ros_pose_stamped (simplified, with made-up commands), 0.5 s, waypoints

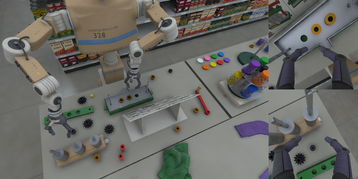R 554 -420 154, 40 -22 -89, -48 -88 0, 68, tips 0 -43 146, 0 42 147. L 356 67 99, 16 -9 -98, -51 -86 0, 33, tips 0 26 146, 0 -24 147. Base. Camera 882 -147 944, -50 22 -84, 35 94 3
right_pose: {position: {x: 0.5537, y: -0.4198, z: 0.1541}, orientation: {x: 0.942, y: -0.241, z: 0.226, w: 0.059}}
right_gripper: {position: 0.0683}
right_thumb: {thumb_x: 0.0000, thumb_y: -0.0429, thumb_z: 0.1461}
right_index: {index_x: 0.0000, index_y: 0.0420, index_z: 0.1466}
left_pose: {position: {x: 0.3557, y: 0.0671, z: 0.0989}, orientation: {x: 0.960, y: -0.262, z: 0.092, w: 0.024}}
left_gripper: {position: 0.0333}
left_thumb: {thumb_x: 0.0000, thumb_y: 0.0259, thumb_z: 0.1462}
left_index: {index_x: 0.0000, index_y: -0.0240, index_z: 0.1472}
base: {forward: 0.0000, left: 0.0000, turn_left: 0.000}

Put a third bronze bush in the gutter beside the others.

right_pose: {position: {x: 0.6357, y: -0.4513, z: 0.1609}, orientation: {x: 0.879, y: -0.298, z: 0.352, w: 0.120}}
right_gripper: {position: 0.0685}
right_thumb: {thumb_x: 0.0000, thumb_y: -0.0427, thumb_z: 0.1461}
right_index: {index_x: 0.0000, index_y: 0.0423, index_z: 0.1466}
left_pose: {position: {x: 0.2872, y: 0.1708, z: 0.0886}, orientation: {x: 0.964, y: -0.260, z: 0.055, w: 0.014}}
left_gripper: {position: 0.0504}
left_thumb: {thumb_x: 0.0000, thumb_y: 0.0335, thumb_z: 0.1462}
left_index: {index_x: 0.0000, index_y: -0.0334, index_z: 0.1470}
